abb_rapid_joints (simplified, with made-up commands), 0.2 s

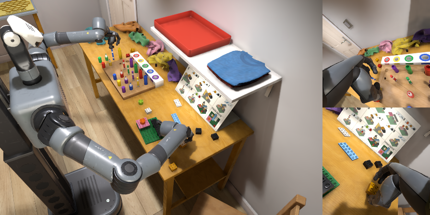R joints 47 66 -61 89 -122 42 -147, 610 -226 36, 0 0 -100, 99 15 0, 44, tips 17 16 123, 26 77 124, 6 77 124, -13 40 67. L joints -10 82 11 120 49 -83 72, 496 499 234, -1 0 -100, -70 -72 1, 13, tips 17 -26 107, 26 -67 109, 6 -44 75, -13 -40 67. Torso joints 612. Base. Camera 194 -824 1045, 30 62 -72, 90 -43 1
T_ROB_R: MoveAbsJ [47.1,66.0,-60.5,88.6,-121.8,41.9,-146.7], v10, fine, tool0;
T_ROB_R: g_MoveTo 44.3;
T_ROB_R: Set_thumb [17.0,16.0,123.1];
T_ROB_R: Set_index [26.3,76.9,124.3];
T_ROB_R: Set_middle [5.6,76.8,124.1];
T_ROB_R: Set_ring [-13.1,40.5,66.5];
T_ROB_L: MoveAbsJ [-9.9,81.8,10.8,120.4,49.1,-83.5,72.0], v10, fine, tool0;
T_ROB_L: g_MoveTo 12.7;
T_ROB_L: Set_thumb [17.0,-26.0,107.3];
T_ROB_L: Set_index [25.8,-66.7,108.8];
T_ROB_L: Set_middle [5.6,-43.6,74.6];
T_ROB_L: Set_ring [-13.1,-40.3,66.8];
Set_torso [611.8];
Set_base [0.0,0.0,0.0];

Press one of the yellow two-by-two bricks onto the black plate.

T_ROB_R: MoveAbsJ [46.3,65.1,-60.9,87.5,-122.9,40.7,-146.5], v80, fine, tool0;
T_ROB_R: g_MoveTo 44.4;
T_ROB_R: Set_thumb [17.1,16.1,123.1];
T_ROB_R: Set_index [26.6,77.5,124.2];
T_ROB_R: Set_middle [5.6,76.7,124.1];
T_ROB_R: Set_ring [-13.2,40.3,66.4];
T_ROB_L: MoveAbsJ [-9.9,81.8,10.9,120.5,49.0,-83.5,72.0], v10, fine, tool0;
T_ROB_L: g_MoveTo 12.5;
T_ROB_L: Set_thumb [17.1,-26.2,107.4];
T_ROB_L: Set_index [25.4,-66.2,108.7];
T_ROB_L: Set_middle [5.6,-43.6,74.2];
T_ROB_L: Set_ring [-13.2,-40.4,66.2];
